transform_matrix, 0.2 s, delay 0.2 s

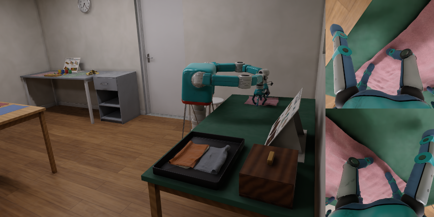R 500 -39 13, 1 -1 -100, -97 25 -1, 41, tips 0 -27 123, 96 0 109, 0 27 123, -92 0 112. L 550 171 13, 0 -1 -100, 97 -25 0, 42, tips 0 28 123, 90 0 114, 0 -27 123, -95 0 110. Base. Camera 288 -2124 635, -27 92 -29, 96 26 -8
right matrix: -0.251 -0.968 0.006 0.500 -0.968 0.250 -0.007 -0.039 0.005 -0.007 -1.000 0.013; gripper: 0.041; thumb: 0.000 -0.027 0.123; index: 0.096 0.000 0.109; middle: 0.000 0.027 0.123; ring: -0.092 0.000 0.112
left matrix: 0.248 0.969 -0.001 0.550 0.969 -0.248 -0.008 0.171 -0.008 0.001 -1.000 0.013; gripper: 0.042; thumb: 0.000 0.028 0.123; index: 0.090 0.000 0.114; middle: 0.000 -0.027 0.123; ring: -0.095 0.000 0.110
base: 0.000 0.000 0.000

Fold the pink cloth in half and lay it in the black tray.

right matrix: -0.251 -0.968 0.007 0.501 -0.968 0.251 -0.008 -0.039 0.006 -0.009 -1.000 0.011; gripper: 0.022; thumb: 0.000 -0.023 0.123; index: 0.095 0.000 0.109; middle: 0.000 0.023 0.123; ring: -0.096 0.000 0.108
left matrix: 0.249 0.969 -0.004 0.550 0.969 -0.249 -0.008 0.171 -0.009 -0.001 -1.000 0.012; gripper: 0.033; thumb: 0.000 0.023 0.123; index: 0.096 0.000 0.109; middle: 0.000 -0.023 0.123; ring: -0.097 0.000 0.108
base: 0.000 0.000 -0.001
